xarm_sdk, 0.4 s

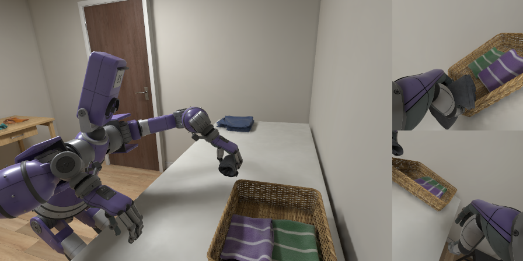R 458 -298 967, 17 0 -99, 99 0 17, 47, tips 15 16 124, 21 77 125, 4 78 125, -12 78 121. L 632 139 957, 9 0 -100, -100 -4 -9, 20, tips 15 -30 125, 21 -64 125, 4 -65 125, -13 -60 122. Base. Camera 820 -710 1393, -34 89 -30, 94 34 -5
right.set_servo_cartesian([458.2, -297.5, 967.4, 170.2, 0.2, 90.2])
right.set_gripper_position(415)
right.move_thumb(14.8, 15.6, 124.1)
right.move_index(20.8, 77.3, 125.1)
right.move_middle(4.3, 77.7, 124.9)
right.move_ring(-12.3, 78.0, 121.5)
left.set_servo_cartesian([632.3, 139.4, 956.6, -175.1, 0.0, -87.6])
left.set_gripper_position(179)
left.move_thumb(14.7, -29.7, 124.7)
left.move_index(21.2, -64.4, 125.1)
left.move_middle(4.4, -65.4, 125.0)
left.move_ring(-12.9, -60.1, 121.8)
base.move(0.0, 0.0, 0.0)

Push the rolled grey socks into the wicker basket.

right.set_servo_cartesian([458.1, -297.7, 967.4, 170.2, 0.2, 90.2])
right.set_gripper_position(418)
right.move_thumb(15.1, 14.8, 123.9)
right.move_index(20.7, 78.2, 125.9)
right.move_middle(4.6, 78.0, 125.0)
right.move_ring(-12.3, 78.1, 121.4)
left.set_servo_cartesian([632.2, 139.3, 956.8, -175.1, 0.0, -87.6])
left.set_gripper_position(168)
left.move_thumb(14.4, -30.4, 124.3)
left.move_index(21.2, -63.7, 124.9)
left.move_middle(4.4, -65.2, 125.0)
left.move_ring(-12.9, -60.6, 121.6)
base.move(15.6, -3.4, 0.0)
